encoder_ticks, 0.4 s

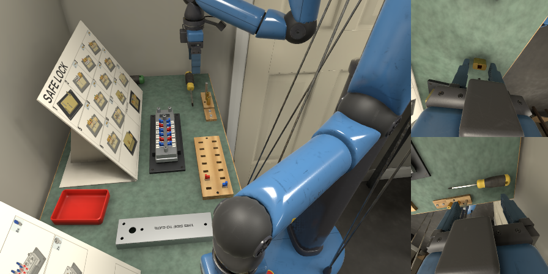R joints 24 -12 119 0 -107 -24, 329 -326 114, 0 0 -100, 0 -100 0, 94. L joints 33 -7 99 0 -92 -115, 341 387 28, 0 0 -100, -99 -14 0, 46. Torso joints 828. Base. Camera 419 570 575, -11 -74 -67, -99 13 2
2320,1907,3407,2048,830,1776,94,2427,1971,3172,2049,999,740,46,828,0,0,2048

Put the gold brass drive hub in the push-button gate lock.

2320,1906,3407,2048,830,1776,94,2426,1967,3174,2048,1004,740,6,828,0,0,2048
